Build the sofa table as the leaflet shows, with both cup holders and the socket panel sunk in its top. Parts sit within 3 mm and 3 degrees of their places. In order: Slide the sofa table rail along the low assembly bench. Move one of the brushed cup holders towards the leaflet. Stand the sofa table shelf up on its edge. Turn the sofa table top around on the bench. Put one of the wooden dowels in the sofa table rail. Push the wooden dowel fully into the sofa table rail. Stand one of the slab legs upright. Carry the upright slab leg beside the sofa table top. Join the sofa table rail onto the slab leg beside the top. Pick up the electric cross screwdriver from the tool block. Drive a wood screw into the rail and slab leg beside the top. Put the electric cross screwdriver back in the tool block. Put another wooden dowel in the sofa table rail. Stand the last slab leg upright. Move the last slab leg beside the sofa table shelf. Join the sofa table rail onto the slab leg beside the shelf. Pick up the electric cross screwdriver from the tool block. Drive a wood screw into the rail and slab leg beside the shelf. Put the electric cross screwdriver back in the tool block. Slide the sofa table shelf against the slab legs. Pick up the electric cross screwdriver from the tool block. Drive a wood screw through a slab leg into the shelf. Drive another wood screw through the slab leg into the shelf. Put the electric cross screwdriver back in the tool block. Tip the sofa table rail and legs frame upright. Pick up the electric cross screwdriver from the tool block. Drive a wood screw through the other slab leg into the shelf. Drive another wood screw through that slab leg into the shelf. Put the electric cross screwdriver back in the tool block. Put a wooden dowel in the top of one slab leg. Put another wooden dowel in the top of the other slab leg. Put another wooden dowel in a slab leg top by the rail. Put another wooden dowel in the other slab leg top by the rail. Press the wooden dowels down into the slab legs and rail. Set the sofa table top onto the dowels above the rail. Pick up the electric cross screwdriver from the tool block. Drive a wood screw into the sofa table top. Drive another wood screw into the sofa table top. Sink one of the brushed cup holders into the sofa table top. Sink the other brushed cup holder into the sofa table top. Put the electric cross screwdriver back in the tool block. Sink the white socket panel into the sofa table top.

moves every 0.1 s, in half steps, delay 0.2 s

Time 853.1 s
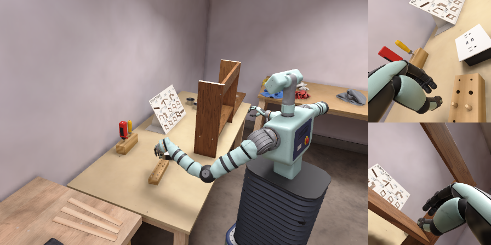C528 R628703681437563546451423541016t513526604i518554605m503555605e737669648 L466735580493599513548515414014t513474603i518449604m504447605e535708509

R515468532480506472500 L503516499
R515468524480508472500e492458498 L503516499
R517468514480508472500e495472496 L501514498501500503500
R520470504480506472500e495474496 L501514498
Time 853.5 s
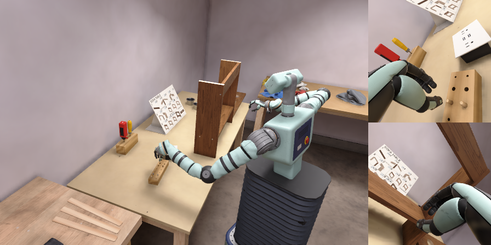C528 R632698689453580537440440553019t513524604i517555605m503555605e734648649 L466739580493599513548515414017t513475604i518446605m504446605e536709509

R518474497480504477500e496486499 L501512498
R514478494485502482500e497496501 L500508500
R513484494490502486500e497500503 L502506501
R508490494492502491500e499502504 L503502499
